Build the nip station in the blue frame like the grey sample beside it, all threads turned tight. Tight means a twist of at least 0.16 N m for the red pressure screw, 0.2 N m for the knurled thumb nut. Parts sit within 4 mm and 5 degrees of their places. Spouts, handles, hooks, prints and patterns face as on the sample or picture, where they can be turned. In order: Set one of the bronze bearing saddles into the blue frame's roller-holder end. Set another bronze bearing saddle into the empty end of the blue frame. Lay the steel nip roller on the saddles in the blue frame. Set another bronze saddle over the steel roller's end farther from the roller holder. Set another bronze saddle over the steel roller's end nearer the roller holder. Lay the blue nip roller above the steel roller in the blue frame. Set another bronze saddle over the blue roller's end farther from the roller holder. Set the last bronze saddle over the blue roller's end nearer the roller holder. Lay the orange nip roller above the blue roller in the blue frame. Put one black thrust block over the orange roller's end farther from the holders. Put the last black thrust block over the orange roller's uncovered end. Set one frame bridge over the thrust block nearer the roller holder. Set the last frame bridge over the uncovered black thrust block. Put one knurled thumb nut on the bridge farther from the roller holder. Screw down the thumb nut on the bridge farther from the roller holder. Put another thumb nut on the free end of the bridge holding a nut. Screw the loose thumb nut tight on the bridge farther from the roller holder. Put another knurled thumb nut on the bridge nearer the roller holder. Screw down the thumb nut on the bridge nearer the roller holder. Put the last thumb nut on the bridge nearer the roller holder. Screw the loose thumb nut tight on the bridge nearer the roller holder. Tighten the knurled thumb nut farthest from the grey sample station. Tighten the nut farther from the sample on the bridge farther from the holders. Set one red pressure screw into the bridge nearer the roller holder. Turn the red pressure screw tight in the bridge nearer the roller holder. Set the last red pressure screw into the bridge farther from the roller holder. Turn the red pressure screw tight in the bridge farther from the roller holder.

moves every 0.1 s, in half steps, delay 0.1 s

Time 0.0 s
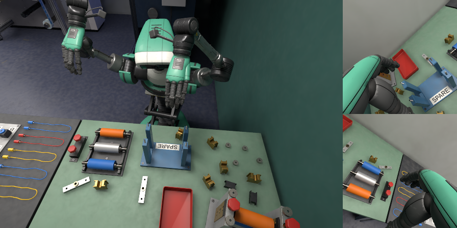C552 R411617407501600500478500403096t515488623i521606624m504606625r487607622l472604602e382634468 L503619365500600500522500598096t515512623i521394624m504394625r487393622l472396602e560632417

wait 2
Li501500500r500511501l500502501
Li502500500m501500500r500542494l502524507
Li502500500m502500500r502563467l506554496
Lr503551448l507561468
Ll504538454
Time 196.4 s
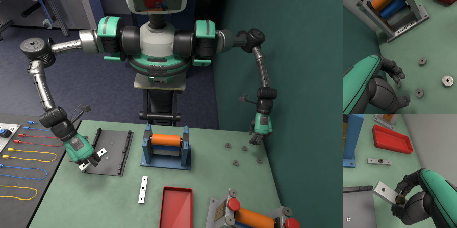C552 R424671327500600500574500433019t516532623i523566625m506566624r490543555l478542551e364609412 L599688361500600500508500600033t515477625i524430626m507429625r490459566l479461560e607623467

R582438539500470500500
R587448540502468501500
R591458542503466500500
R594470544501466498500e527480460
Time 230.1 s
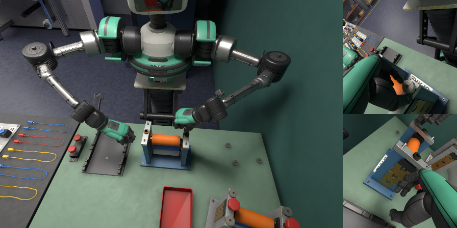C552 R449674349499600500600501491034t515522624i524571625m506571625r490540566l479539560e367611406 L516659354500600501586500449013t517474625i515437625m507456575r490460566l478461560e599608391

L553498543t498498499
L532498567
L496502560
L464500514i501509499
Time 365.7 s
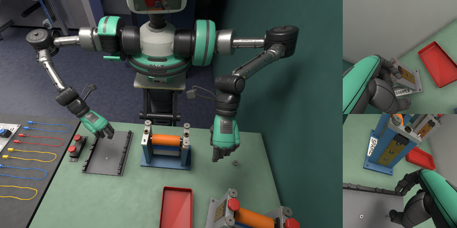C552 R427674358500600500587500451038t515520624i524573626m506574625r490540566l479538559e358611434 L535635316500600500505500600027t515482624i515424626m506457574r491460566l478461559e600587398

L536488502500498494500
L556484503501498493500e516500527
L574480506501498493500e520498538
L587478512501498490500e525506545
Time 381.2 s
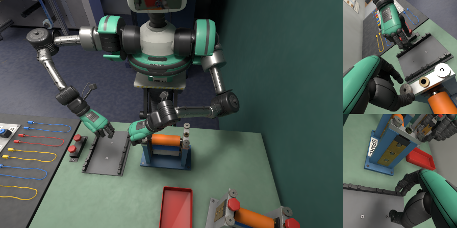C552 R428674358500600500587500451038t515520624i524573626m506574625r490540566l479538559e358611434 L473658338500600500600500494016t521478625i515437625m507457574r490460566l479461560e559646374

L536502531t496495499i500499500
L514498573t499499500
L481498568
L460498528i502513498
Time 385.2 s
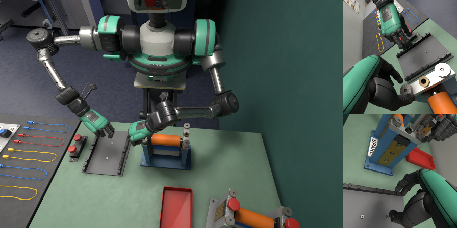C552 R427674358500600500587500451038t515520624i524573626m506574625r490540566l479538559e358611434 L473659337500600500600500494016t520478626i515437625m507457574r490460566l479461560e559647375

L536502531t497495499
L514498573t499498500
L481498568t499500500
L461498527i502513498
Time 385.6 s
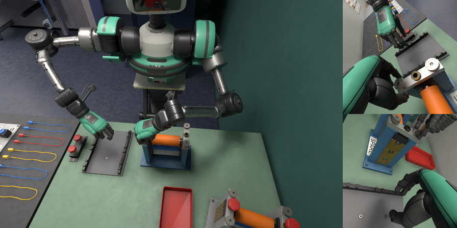C552 R427674357500600500587500451038t515520624i524573626m506574625r490540566l479538559e358611434 L478659341499600500600501494014t515470625i514425627m507457574r490460566l479461560e565649378

L464498469i500505499
L485502429i500501500
L520502438i500499500
L542502473t490492498i500499500
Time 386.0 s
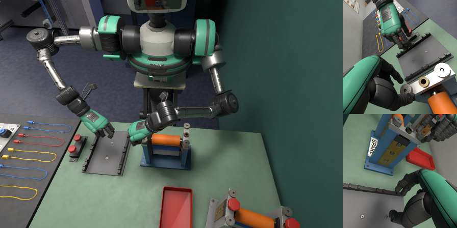C552 R427674358500600500587500451038t515520624i524573626m506574625r490540566l479538559e358611434 L473659337500600500600500494016t521478626i515437626m507457574r490460566l479461560e559647375

L536502531t496495499
L514498573t499498500e539514523
L481500568
L461500527i502513498
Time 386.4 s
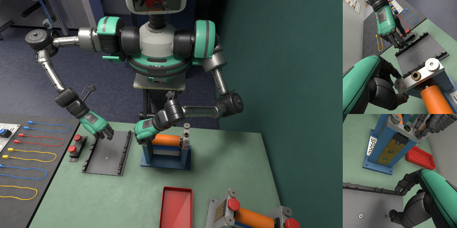C552 R427674357500600500587500451038t515520624i524573626m506574625r490540566l479538559e358611434 L477659344500600500600500494012t515470625i514429626m507457574r490460566l479461560e565648377

L464498469t500501500i500504499
L485500429i500501500
L514502438t496499499i500499500
L532502472t493493498
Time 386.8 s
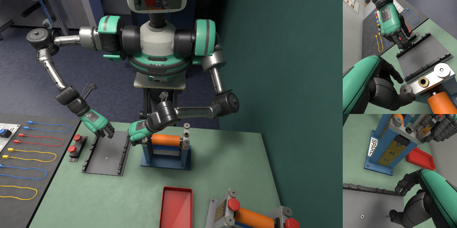C552 R427674358500600500587500451038t515520624i524573626m506574625r490540566l479538559e358611434 L473659338500600500600500494017t523479626i515436625m507457574r490460566l479461560e559646375

L529502530t495494498
L512498571t498498500
L486498565t498500501
L471498525i501508499
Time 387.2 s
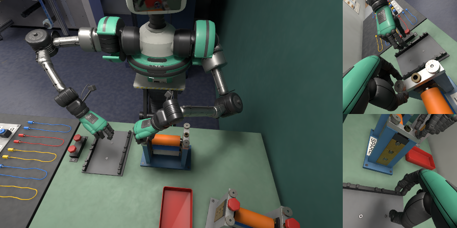C552 R427674357500600500587500451038t515520624i524573626m506574625r490540566l479538559e358611434 L477659342499600500600501494012t515470624i514429626m507457574r490460566l479461560e564648377

L479498466i500502500
L497502426
L504502440
Lt490497499
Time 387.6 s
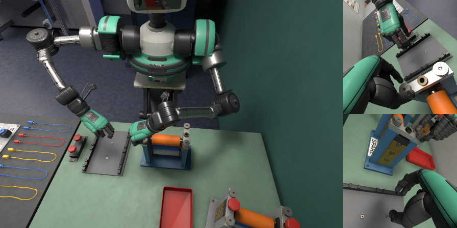C552 R427674358500600500587500451038t515520624i524573626m506574625r490540566l479538559e358611434 L474659338500600500600500494014t524475626i515436625m507457574r490460566l479461560e560647375

Lt494496498
Lt498499499
hold
hold
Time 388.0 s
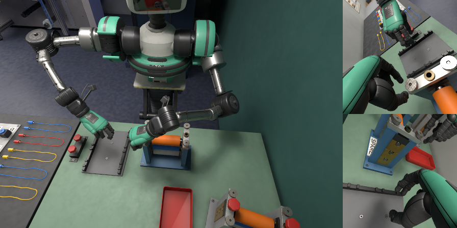C552 R427674357500600500587500451038t515520624i524573626m506574625r490540566l479538559e358611434 L473659335500600500600500494009t514470624i515436625m507457574r490460566l479461560e559646374

L503498500
L503498500
hold
hold
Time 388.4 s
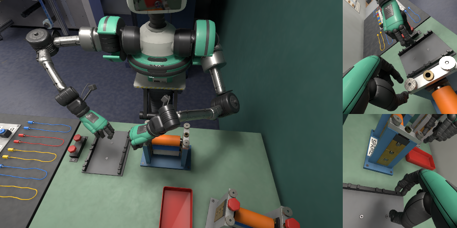C552 R427674358500600500587500451038t515520624i524573626m506574625r490540566l479538559e358611434 L474659336500600500600500494009t514471624i515436625m507457574r490460566l479461560e559646374

hold
Lt500501501i500498501m499500501
Lt500510502i500489502m499502510
Lt500522502i502479502m498489532
Lt501535499i505471500m498460547
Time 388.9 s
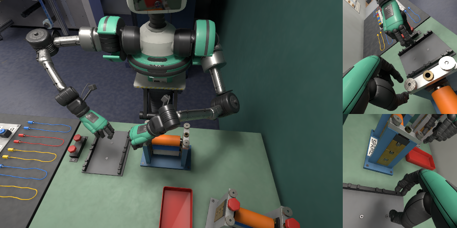C552 R427674358500600500587500451038t515520624i524573626m506574625r490540566l479538559e358611434 L474659336500600500600500494013t514473625i515432627m506458577r490460566l479461560e559646374

Lt501529498i506474498m498438538
Li506480497m502449518
Lt500510498i504488497m503475503
Lm502491500
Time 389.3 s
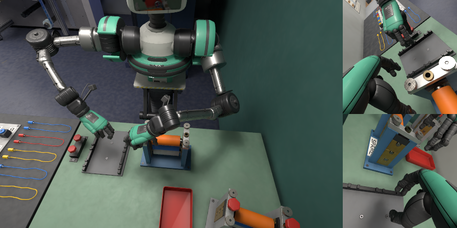C552 R427674358500600500587500451038t515520624i524573626m506574625r490540566l479538559e358611434 L474659336500600500600500494091t515508624i521400626m504403626r490460566l479461560e559646374

Lt500503499
Lt500498500i501500500m500499499
L503500505t500490501i500505500m500507499
L511502512t500484501i500511500m500511499
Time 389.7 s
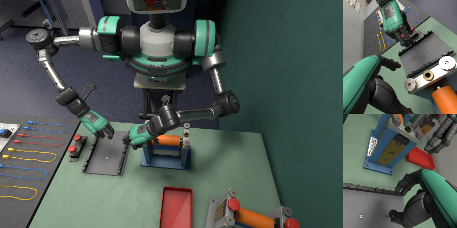C552 R427674358500600500587500451038t515520624i524573626m506574625r490540566l479538559e358611434 L474659336500600500600500494096t515511623i524397625m506394626r490460566l479461560e559646374

L513500516t500485500m500513500
L508500518t500487500m500513500
L503500515t500487500i500506499m500513500
L500500513t500485500i500511500m500512500
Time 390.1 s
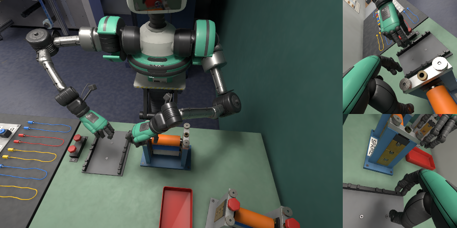C552 R427674358500600500587500451038t515520624i524573626m506574625r490540566l479538559e358611434 L476659338500600500600500494073t515495624i523408626m506407625r490460566l479461560e562647376

Lt500487500i500512500m500512500
L500498503t500490500i500512500m500512500
Lt500492500i500512500m500512500
Lt500492500i500512500m500511500
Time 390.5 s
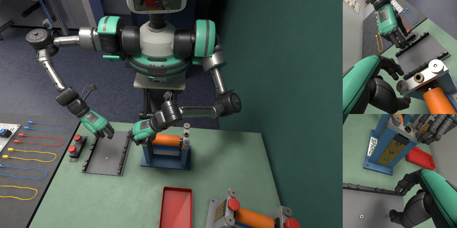C552 R427674358500600500587500451038t515520624i524573626m506574625r490540566l479538559e358611434 L476659341500600500600500494040t515478624i523421625m506425625r490460566l479461560e562648376

L500500500t500492500i500512500m500511500
Lt500491500i500512500m500499500
Lt500501500i500502500m500501499
Lt501492497i499502498m500506497r500500499l500500499
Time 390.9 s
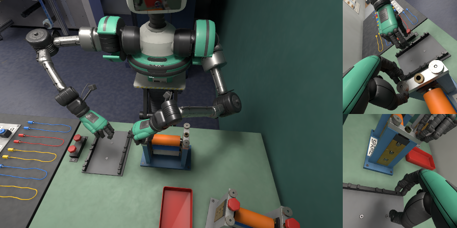C552 R427674358500600500587500451038t515520624i524573626m506574625r490540566l479538559e358611434 L475659341500600500600500494021t515470625i524436626m506433626r490460566l479461560e562647376

Lt502483494i499506497m500512496r500500497l500500497
Li499507497l501500497
Lt502482493i499509497m499512495r500500497
Lr500500497l501499498
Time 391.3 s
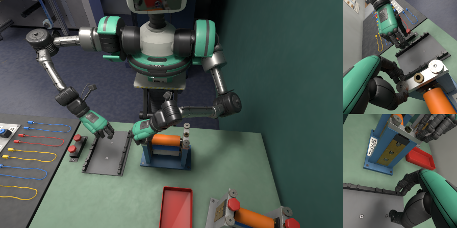C552 R427674358500600500587500451038t515520624i524573626m506574625r490540566l479538559e358611434 L476659341500600500600500494018t515468624i524436625m507433625r490460563l479461557e562648376

Lt502480493i498510497m499514495l500500498
Lt502478492i498511497m500515495r500500497l500500498
Lt503475490i498513496m500517494r500500497l500500498
Lt503471487i498514495m499518493l500499498
Lr500499498l500499498
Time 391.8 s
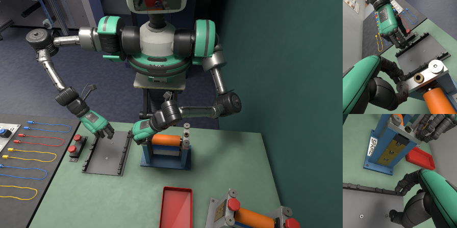C552 R427674358500600500587500451038t515520624i524573626m506574625r490540566l479538559e358611434 L476659341500600500600500494017t515468623i524437625m507434625r490460559l479460554e562648376

Lr500499498l500499498
hold
hold
Lt503472488m501517493r499499499l500499499
hold
hold
Lr500498499
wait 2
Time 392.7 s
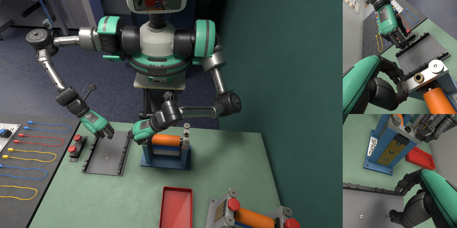C552 R427674358500600500587500451038t515520624i524573626m506574625r490540566l479538559e358611434 L476659341500600500600500494017t515467623i524437625m506435625r490457556l478458551e562648376

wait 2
L502498501500504500500
L502498501500510500500
L502500501500518500500
L502500501500526500500
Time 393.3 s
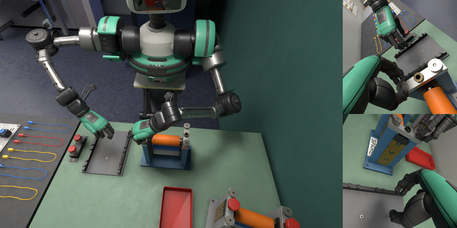C552 R427674358500600500587500451038t515520624i524573626m506574625r490540566l479538559e358611434 L476659341499600500600501490017t516467623i524437625m506435625r490457556l478458551e562647376

L502498501500532500500t500475490i498512496m500515493
L502498501500532500500t500473489i498513496m500516493
L502500501500532500500t499477490i498511496m500515494
L502500501500532500500t498473488i498513495m500515493
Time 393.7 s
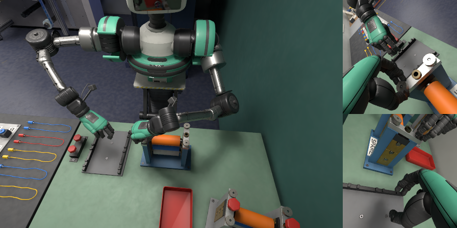C552 R427674357500600500587500451038t515520624i524573626m506574625r490540566l479538559e358611434 L476659341499600500594501466016t518467623i523437625m506435625r490457556l478458551e559646374

L502498501500532500500t497472488i498514495m500516493
L502498501500532500500
L502498501500528500500t495473488
L502498501500518500500
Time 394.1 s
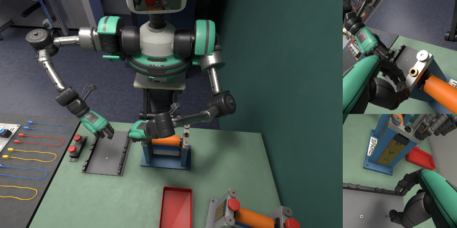C552 R427674358500600500587500451038t515520624i524573626m506574625r490540566l479538559e358611434 L476659340499600501584501446015t520467623i523437625m506436625r490457556l478458551e554643372

L502498501498512499500
L502498501498512499500
L502500501500512500500t493473488
L502500501500512500500
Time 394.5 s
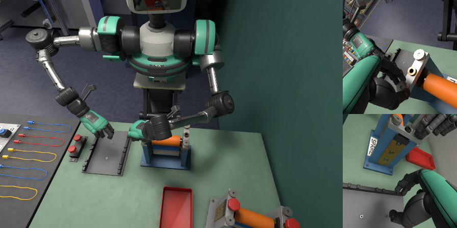C552 R427674358500600500587500451038t515520624i524573626m506574625r490540566l479538559e358611434 L476659340500600500578500438015t520467623i523437625m506436625r490457556l478458551e552642371

L502498501500512500500
L502498501500512500500t491473488m500514494e497488495
L502500501500512500500
L502500501500512500500e498486493
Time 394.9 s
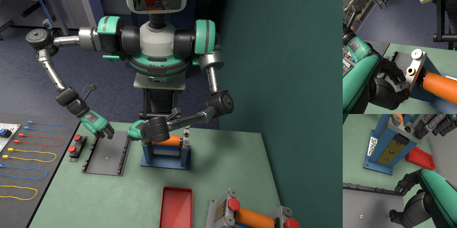C552 R427674357500600500587500451038t515520624i524573626m506574625r490540566l479538559e358611434 L476659340500600500573500432015t520467623i523437625m505436625r490457556l478458551e551641370

L502498501500512500500
L501498498500512500500t490473487m501515493e497486495
L498500499500518500500e494478492
L498500499500526500500e489470488
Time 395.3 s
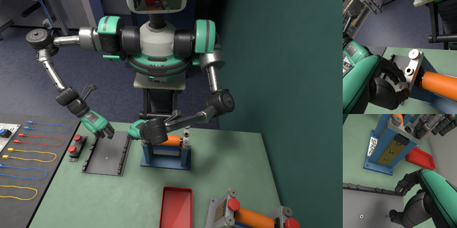C552 R427674358500600500587500451038t515520624i524573626m506574625r490540566l479538559e358611434 L476659340500600501567501426014t519466623i523439624m506435625r490457556l478458551e550638369

L498498499500532500500e486464485
L498498499500534500500t489474488i499510496e481466486
L498498499500528500500
L497498497499518502500e488480492
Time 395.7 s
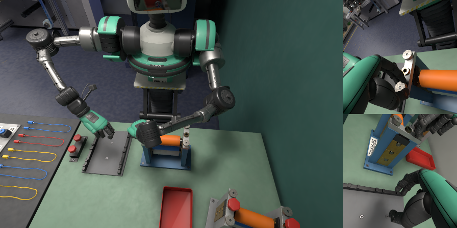C552 R428674358500600500587500451038t515520624i524573626m506574625r490540566l479538559e358611434 L477659341500600501549501413012t519465623i523442623m507435625r490457556l478458551e548632366

L493498496499512502500t489475488i499505498m498518492
L490498496497512500500i499503499
L490498496498512499500e487486497
L490498496500510500500e490482496
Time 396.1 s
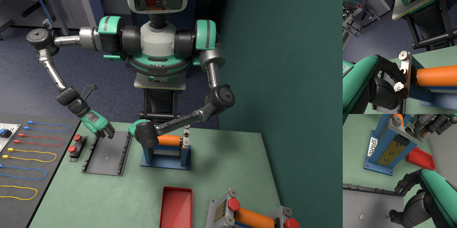C552 R428674358500600500587500451038t515520624i524573626m506574625r490540566l479538559e358611434 L477659341500600500540500408010t517464623i523443623m507434625r490457556l478458551e546629365

L489498498499516502500e487478494
L489498498499526502500e480472493
L489498498499526502500e477476493
L486498498500518500500t489478489m499520491e481482497
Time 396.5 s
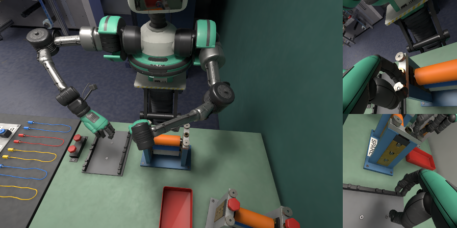C552 R428674358500600500587500451038t515520624i524573626m506574625r490540566l479538559e358611434 L478659340500600501527501404008t518463622i523444622m506434625r490457556l478458551e544624364

L487498500500512500500e484486497
L487498500499512502500e484490497
L487498500499512502500e486488498
L487498500499512502500e484488497
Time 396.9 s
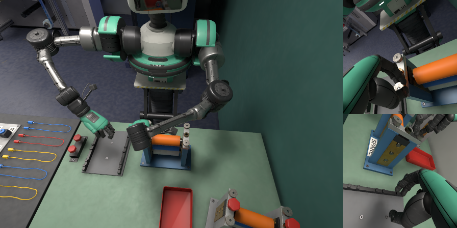C552 R428674358500600500587500451038t515520624i524573626m506574625r490540566l479538559e358611434 L477659340500600501518501402008t520462622i523444622m506434625r490457556l478458551e542622363

L487498500499512502500t499477489i499506498m499517493e489486498
L487498500500512500500t499475488i498508497m499519492e487486500
L489498501498512499500
L490498499500510500500
